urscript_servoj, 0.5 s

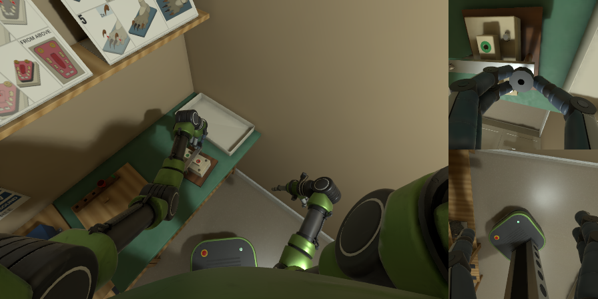R joints 40 -20 112 40 -93 83, 326 -332 107, 6 -4 -100, -54 -84 0, 126, tips 0 -75 146, 12 74 147, -12 74 147. L joints -13 25 68 15 -66 148, 630 75 146, -12 11 -99, 74 -66 -16, 23, tips 0 20 145, 12 -21 147, -12 -20 146. Torso joints 821. Base. Camera 101 -7 970, 50 -5 -86, -9 -100 0
servoj([0.6980, -0.3456, 1.9486, 0.7006, -1.6258, 1.4470]) # right
rq_move(0) # right
set_thumb([0.000, -0.075, 0.146]) # right
set_index([0.012, 0.074, 0.147]) # right
set_middle([-0.012, 0.074, 0.147]) # right
servoj([-0.2302, 0.4333, 1.1901, 0.2697, -1.1491, 2.5910]) # left
rq_move(207) # left
set_thumb([0.000, 0.020, 0.145]) # left
set_index([0.012, -0.021, 0.147]) # left
set_middle([-0.012, -0.020, 0.146]) # left
set_torso([0.821])
set_base([0.000, 0.000, 0.0000])

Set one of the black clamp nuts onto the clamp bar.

servoj([-0.2345, 0.4246, 1.1954, 0.2592, -1.1387, 2.5920]) # left
rq_move(238) # left
set_thumb([0.000, 0.012, 0.142]) # left
set_index([0.012, -0.013, 0.145]) # left
set_middle([-0.012, -0.012, 0.145]) # left
set_base([0.000, 0.000, -0.0001])
